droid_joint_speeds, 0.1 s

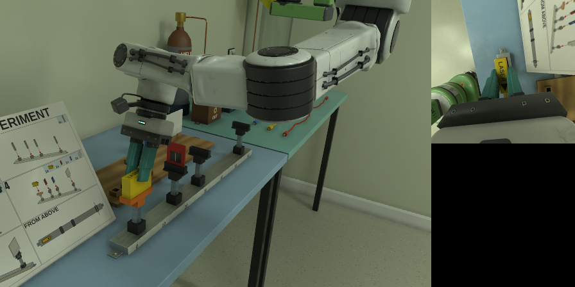R joints -88 82 96 108 -61 -95 69, 678 306 159, -1 36 -93, 100 1 0, 21. Torso joints 469. Base. Camera 209 901 541, 41 -83 -37, -88 -47 8

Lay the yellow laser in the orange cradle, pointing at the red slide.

[0.01, -0.03, 0.03, -0.02, 0.04, 0.02, 0.00, 0.88, 0.000, 0.000, 0.000, 0.00]
